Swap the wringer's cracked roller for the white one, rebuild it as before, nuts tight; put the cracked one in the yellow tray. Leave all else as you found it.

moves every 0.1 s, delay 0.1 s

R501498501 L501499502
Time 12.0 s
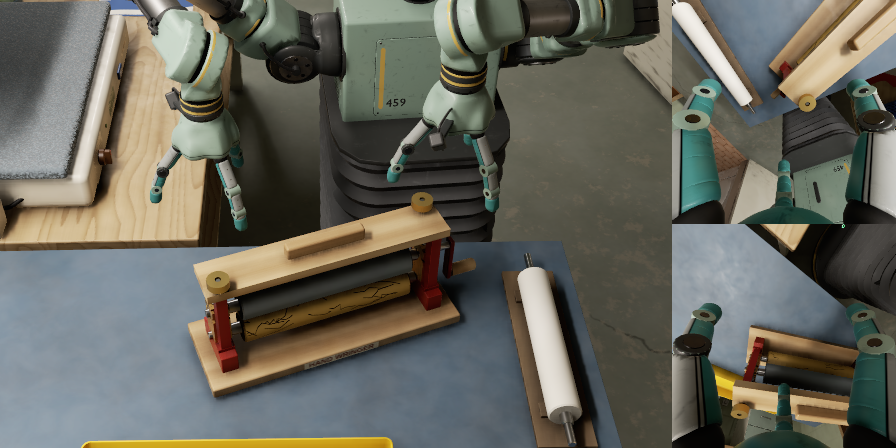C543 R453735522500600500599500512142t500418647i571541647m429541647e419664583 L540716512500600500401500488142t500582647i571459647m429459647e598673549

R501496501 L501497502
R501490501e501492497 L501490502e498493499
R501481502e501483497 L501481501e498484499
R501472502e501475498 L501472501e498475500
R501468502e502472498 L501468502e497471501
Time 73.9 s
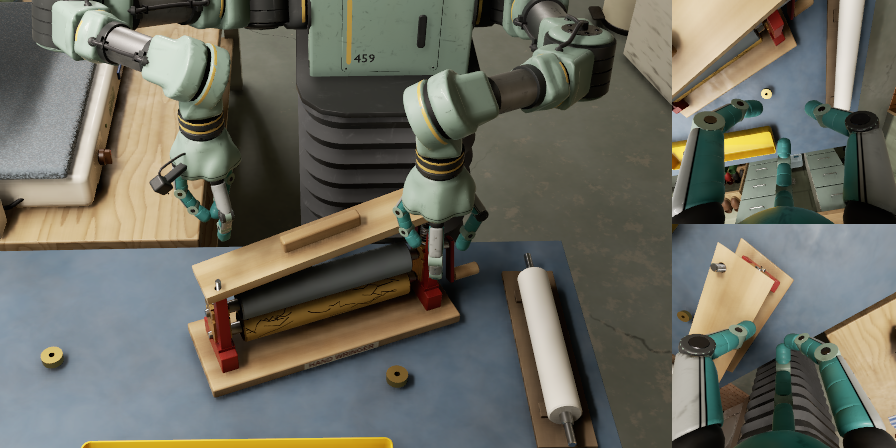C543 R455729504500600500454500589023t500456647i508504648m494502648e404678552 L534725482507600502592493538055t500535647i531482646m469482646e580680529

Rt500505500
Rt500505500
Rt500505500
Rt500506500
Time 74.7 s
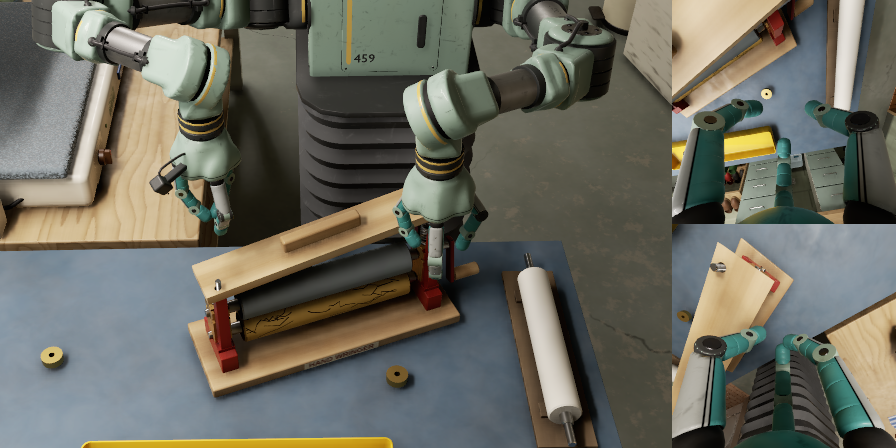C543 R455729504500600500454500589014t500469647i507503648m494502648e404678552 L534725482507600502592493538055t500535647i531482646m469482646e580680529

Rt500506500
Rt500506500
Rt500506500
Rt500506500
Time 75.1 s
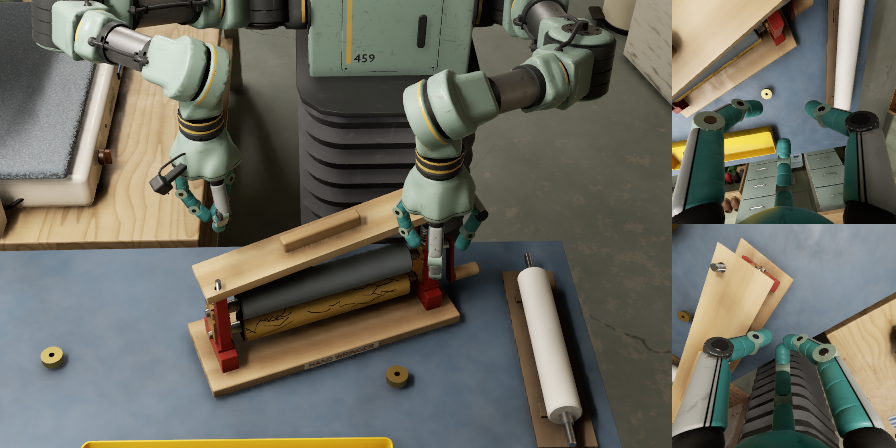C543 R455729504500600500454500589009t500476647i507503648m494502648e404678552 L534725482507600502592493538055t500535647i531482646m469482646e580680529

Rt500506500
Rt500506500
Rt500506500
Rt500501500i507504499m493506499
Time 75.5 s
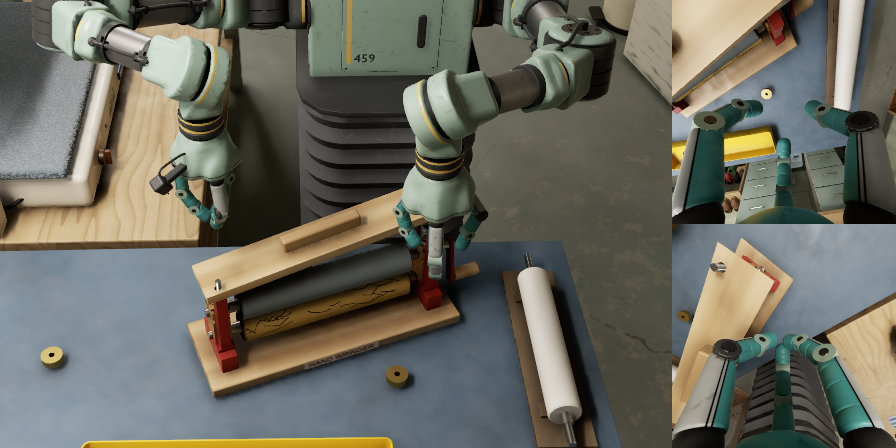C543 R455729504500600500454500589004t500484647i507503648m494502648e404678552 L534725482507600502592493538055t500535647i531482646m469482646e580680529

Rt500491499i517510501m487509499
Rt500483499i518511500m477515501
Rt500480500i524514499m477514500
Rt500478501i524514499m475515500
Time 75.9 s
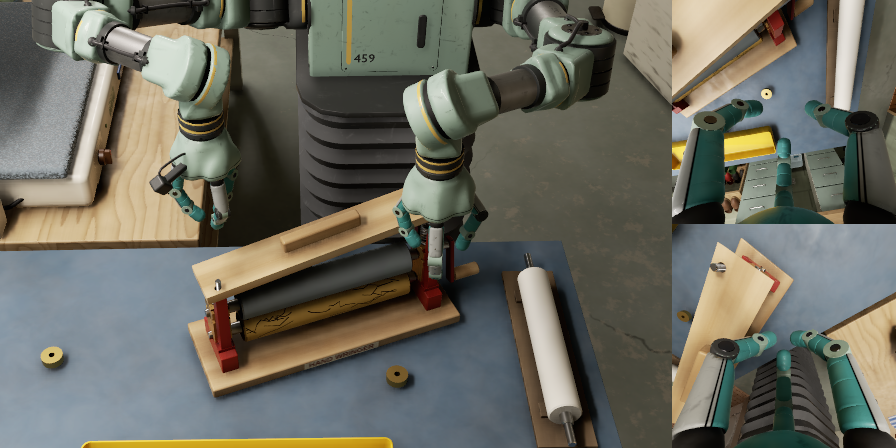C543 R455729504500600500454500589025t500478646i518510648m483509647e404678552 L534725482507600502592493538055t500535647i531482646m469482646e580680529

Rt500475501i520512500m475515499
Rt500472500i526515500m474515500
Rt500470499i526515499m477513499
Rt500468499i524514499m475514499
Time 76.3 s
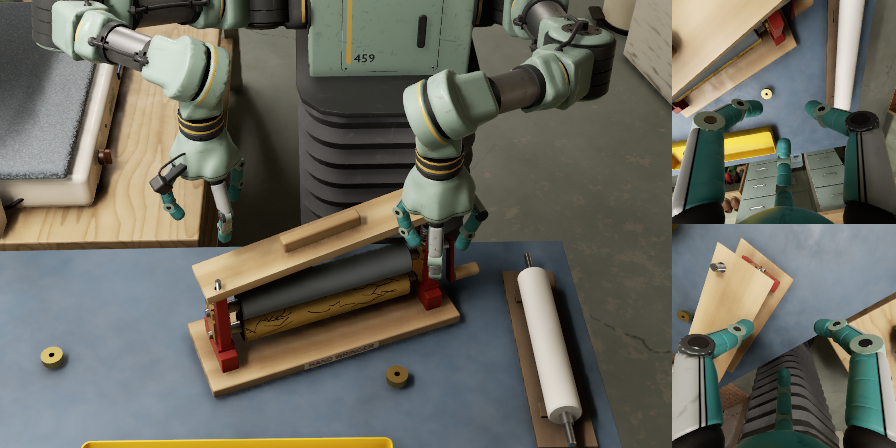C543 R455729504500600500454500589087t500449648i544525648m454527647e404678552 L534725482507600502592493538055t500535647i531482646m469482646e580680529

Rt500479499
Rt500491500i509505499
Rt500499500i505503500
Rt500498500i503502500
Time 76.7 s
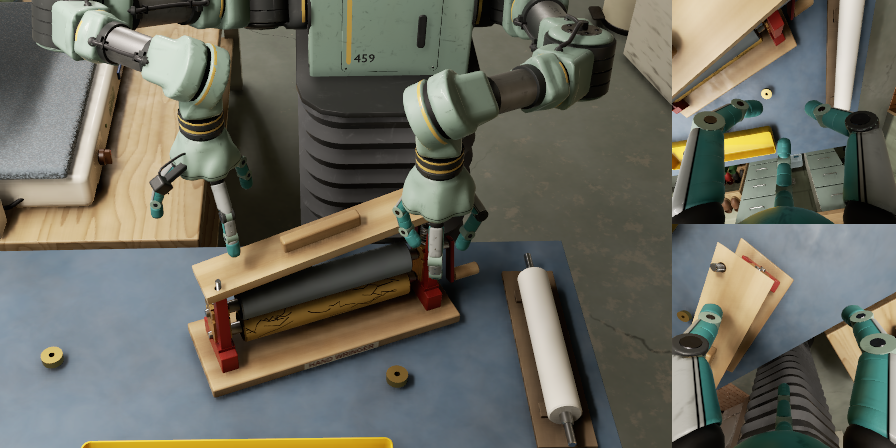C543 R455729504500600500454500589142t500419647i568539647m429541646e404678552 L534725482507600502592493538055t500535647i531482646m469482646e580680529

hold
R502495501t500506500i493496500m507496500 L501496504t500507500i506497500m494496500
R504487501t500511500i492495500m508495500 L500490508t500515500i513493500m487492500
R511481501t500505501i495497502m506497502 L499485515t500519500i516491500m484490500
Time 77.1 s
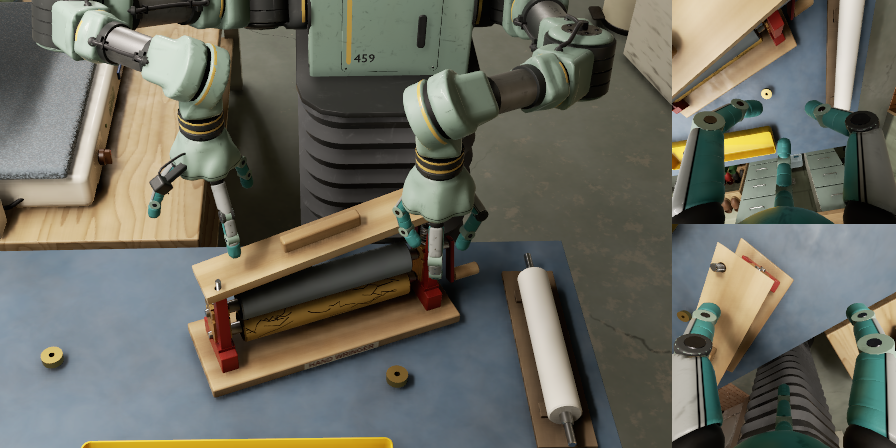C543 R455729504500600500454500589142t500418647i569540647m430540647e404678552 L534725482507600502592493538057t500537647i532482646m468482646e580680529

R524481501500501499500t500499500i500500499m501500500 L496487525500499500500
R536486501501502498500t500501499i498499499m503499499 L495493533m493496500
R545493501501502497500t500502499i499499499m502499499 L494498538i503498500
R548498501502502497500t500504499i498499499m502499499 L494500539501499499500
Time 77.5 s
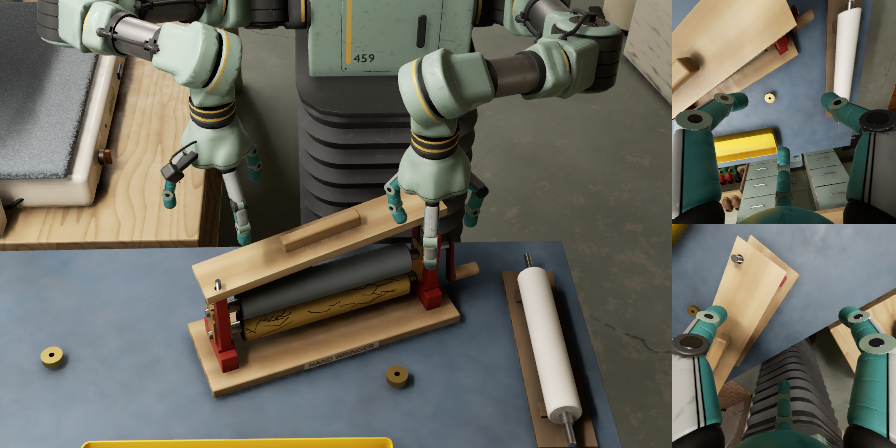C543 R462724504501600500455500589133t500424647i564537647m436537647e408674549 L532721489507600502592493539092t500555647i547473647m453473647e583677530

R548500500501502497500t500503501i495497501m504497501 L493500539501498499500
R548500500501502497500t500510502i486492502m513492502 L492499539
R548500500501502496500t500500501i499499500m501499500 L492499539
R545503501t500499499i503502499m497502499 L493501537500499500500
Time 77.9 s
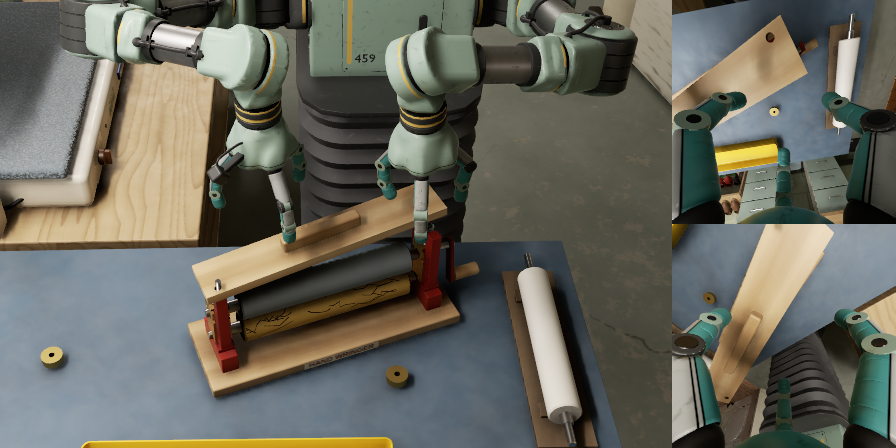C543 R478724504504600502457500590120t500430648i558533647m442533647e417675541 L529722502508600503591492540094t500555647i548472647m453472647e587679530

R537512502501501497500 L495507534
R526520502t500501499i503502499m497502499 L497515527501499500500t500498500i498501500m502501500
R514526502 L499522517t500493500i492505500m508505500
R507527502t500501500 L501526509t500498500i498501500m502501500
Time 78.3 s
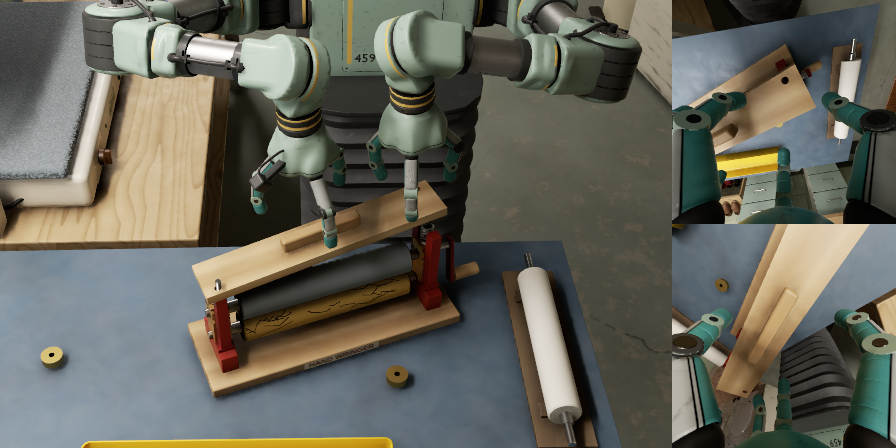C543 R491727504508600504458500591124t500429647i560535647m440535647e425677535 L527724513508600503591492541094t500555647i548473647m453472647e588682529

R503525502 L502525504
R502520502 L502521503
R501512502 L502512502m498499500
R501504502
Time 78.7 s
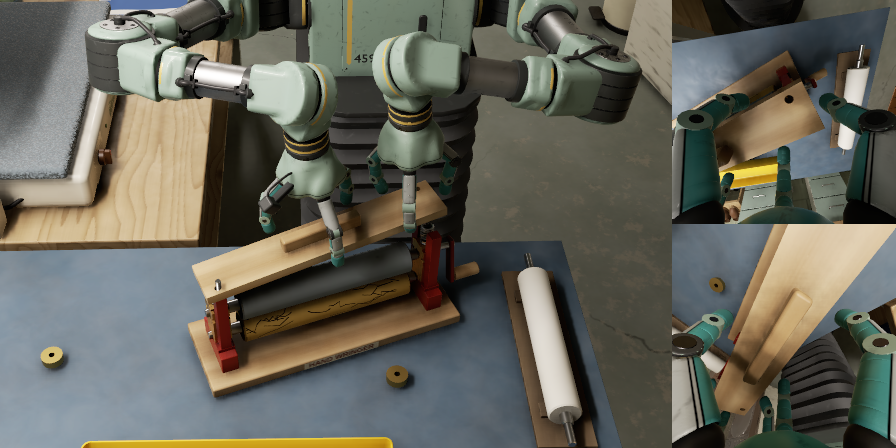C543 R493736504508600504458500591123t500430647i560535647m440535646e426683534 L527733515508600504591491541088t500553647i545474647m455474647e590689528

hold
Rt500505500i496498500m505497500 Lt500495500i496502500m504503500
hold
Ri496498500m505497500 Lt500495500
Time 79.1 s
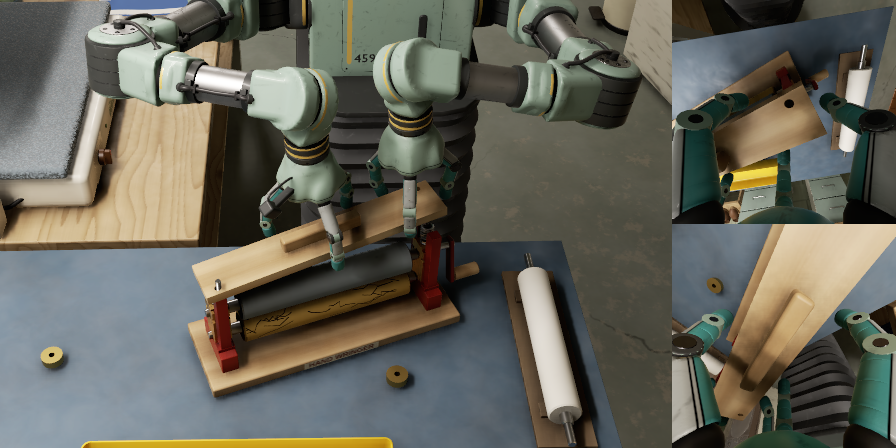C543 R493738504508600504458500591122t500431647i560534647m440534646e425684533 L527734515508600504591491541088t500552647i545474647m455474647e590690528

Rt500502500i496497500m505497500 Lt500495500i496503500m504502500
Rt500502500i496497500m505497500 Lt500495500i496503500m504502500
Rt500502500i495497500m505497500 Lt500495500i496503500m500499500
Rt500503500i495498500m505497500 Lt500499500i498501500m502501500
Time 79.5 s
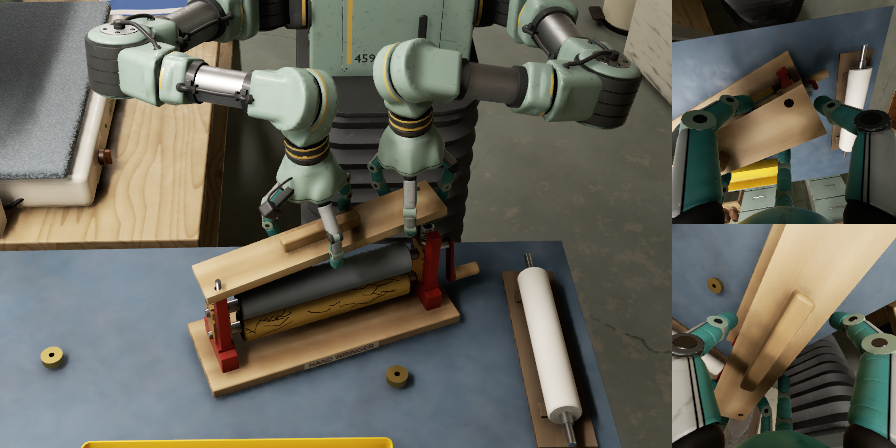C543 R493738504508600504458500591110t500436647i555531646m447531646e425684533 L527734515508600504591491541078t500546647i541477647m458476647e590690528

Rt500503500i495498500m505497500 Lt500493499i491505499m510506499
Rt500504500i495497500m505497500 Lt500487497i483509496m519511496
Rt500504500i495497500m505497500 Lt500484496i479511494m523512494
Rt500504500i495497500m505497500
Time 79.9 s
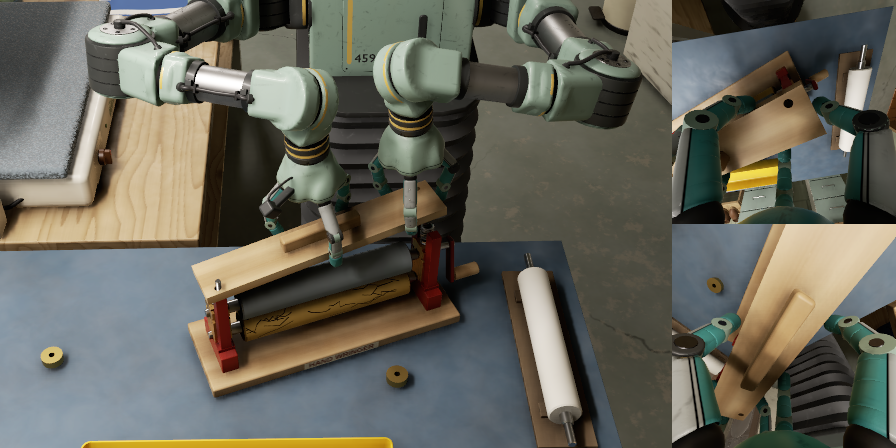C543 R493738504508600504458500591099t500439647i549529646m453527646e425684533 L528734515508600504591491541073t500544647i539479647m460478647e590690528

Rt500504500i495497500m505497500 Li479508495m521509495
Rt500504500i496497500m505497500 Lm521508495
Rt500499500i496497500m504497500
Rt500499500i496497500m499500500
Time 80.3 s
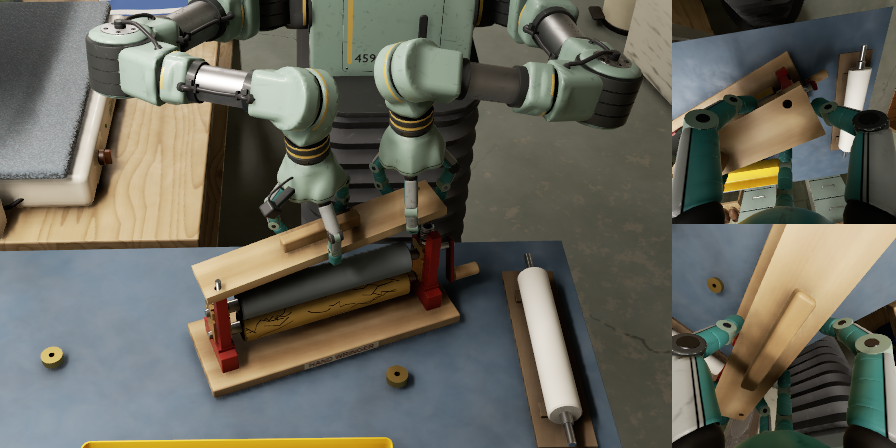C543 R493738504508600504458500591088t500443647i544525646m458525646e425684533 L528734515508600504591491541071t500542646i539480646m460480646e590690528

Ri496497500m499500500
Ri496497500
Ri496497500
Ri496497500
Ri496497500
Ri496497500 Li479506495m522507495
Ri496497500
Ri496496500
hold
